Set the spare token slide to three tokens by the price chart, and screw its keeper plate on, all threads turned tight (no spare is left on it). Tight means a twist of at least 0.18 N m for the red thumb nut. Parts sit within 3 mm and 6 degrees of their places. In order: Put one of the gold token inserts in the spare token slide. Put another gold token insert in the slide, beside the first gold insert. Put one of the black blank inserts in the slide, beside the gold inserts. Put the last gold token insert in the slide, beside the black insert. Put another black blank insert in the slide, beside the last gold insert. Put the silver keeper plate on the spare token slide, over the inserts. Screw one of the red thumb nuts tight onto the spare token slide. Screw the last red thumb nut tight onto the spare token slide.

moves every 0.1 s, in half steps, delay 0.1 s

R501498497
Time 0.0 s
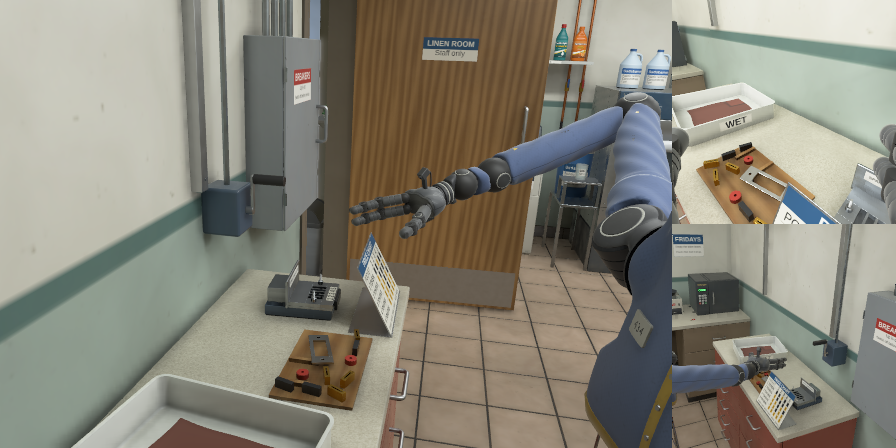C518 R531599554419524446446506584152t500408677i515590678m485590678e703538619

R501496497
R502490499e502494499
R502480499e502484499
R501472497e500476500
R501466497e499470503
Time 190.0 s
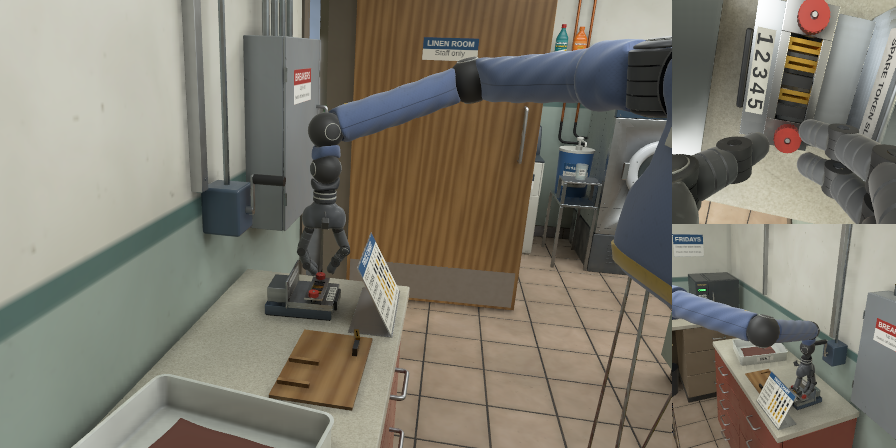C518 R498642593500600500400500492023t500476677i515522678m485523678e594519627

R500496500501402502500i500501500
R500496500501402502500
R502498499500402500500e488492496
R499496498500404500500
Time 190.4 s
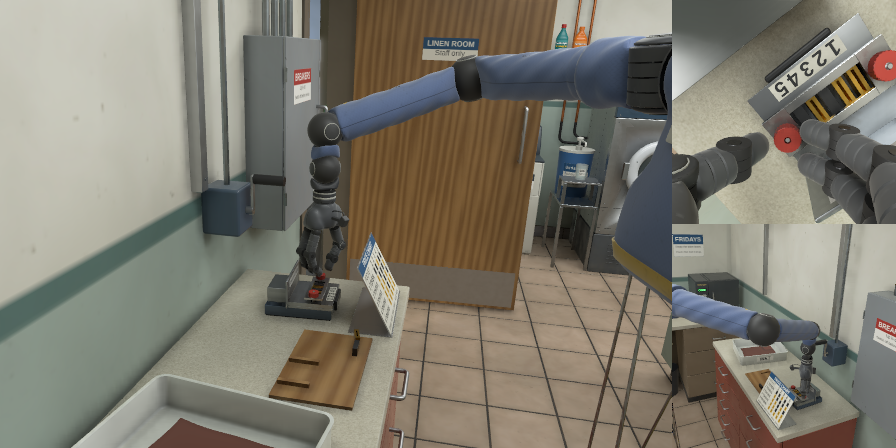C518 R498642593500600500430500428024t500476677i515523678m485523678e594518627

R499496498501402502500
R501496497503402501500
R501496497503402501500
R501496497500402500500e491492496
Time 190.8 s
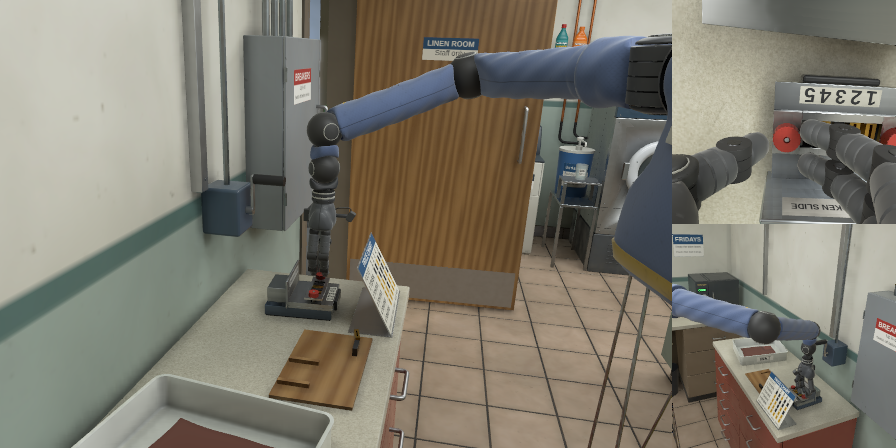C518 R498642593500600500494500400024t500476677i515523678m485523678e593516627

R501496497500402500500
R498494497501402502500
R500496496501404502500e488492496
R502498496503404501500
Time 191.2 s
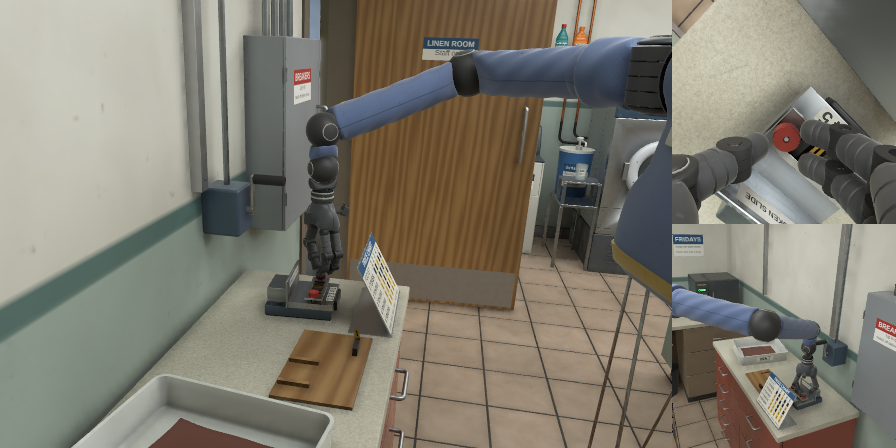C518 R497642593500600500561500421024t500476677i515523678m485523678e592514626

R502496496503402501500
R502496496500402500500
R501496494500402500500e488492496
R501496494500402500500
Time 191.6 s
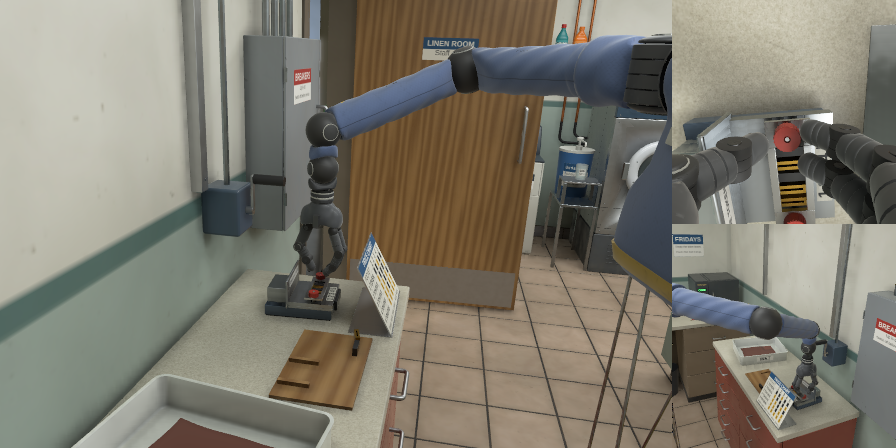C518 R497642593500600500598500480024t500476677i515523678m485523678e591512626

R501496494501402502500
R504496495501402502500
R505496497503402501500e492490498
R505496497502402499500
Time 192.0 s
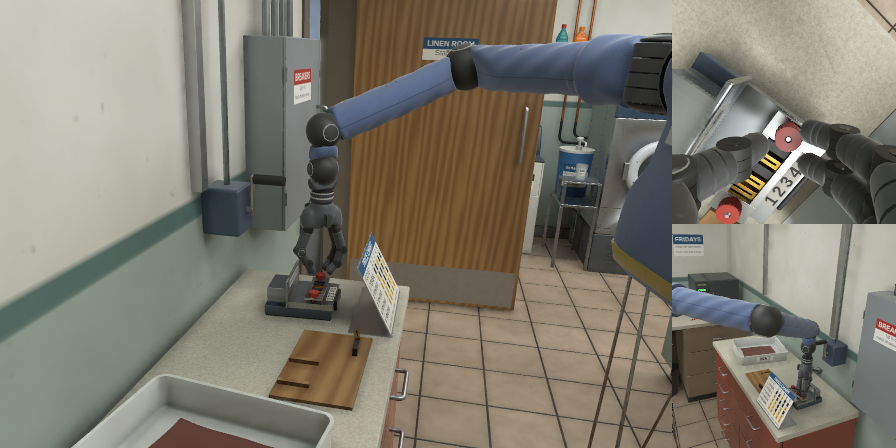C518 R497642592500600500587500550024t500476677i515523678m485523678e590510626

R502496496500404500500
R502500496500404500500e493492500
R505502497501402502500
R505504497501410502500
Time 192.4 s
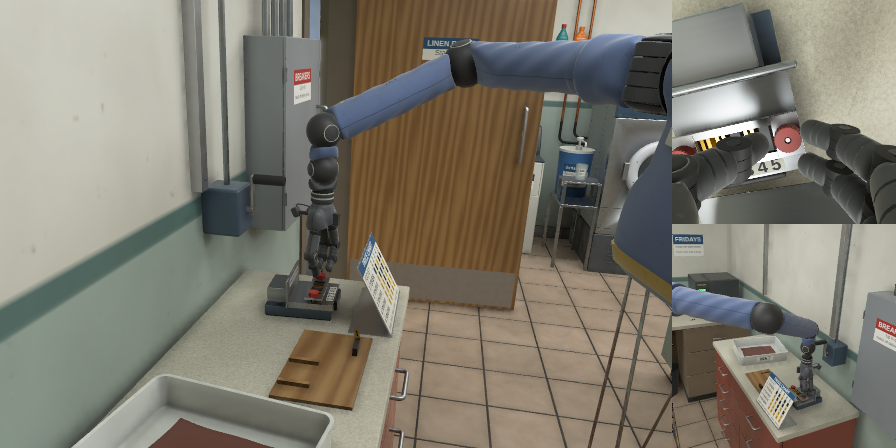C518 R497642592500600500542500591024t500476677i515523678m485523678e589508625

R506506498500426500500
R503502498500448500500e488492493
R502500499500474500500
hold
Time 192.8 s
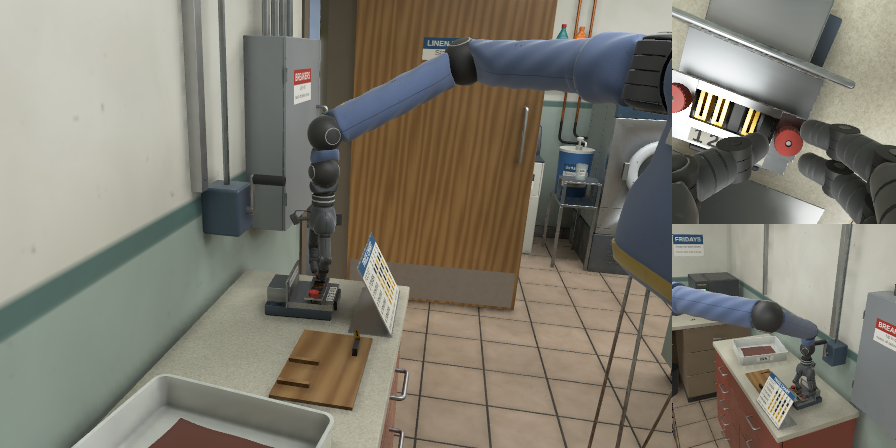C518 R498644592500600500480500598024t500476677i515523678m485523678e588506625

R503498498
hold
R503498498t500505500i500495500m500495500
R503506498
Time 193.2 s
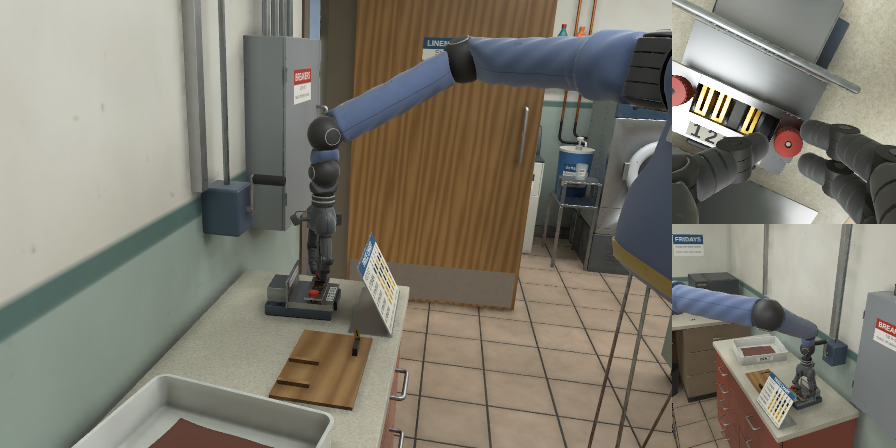C518 R498644592500600500476500597024t500476677i515523678m485523678e588506625

R501508497500506500500t500505500i500495500m500495500
R501504497500516500500t500505500i500499500m500495500
R501500497500538500500t500502499i500499499m500499499
R501498497500568500500t500506497i500496498m500495498
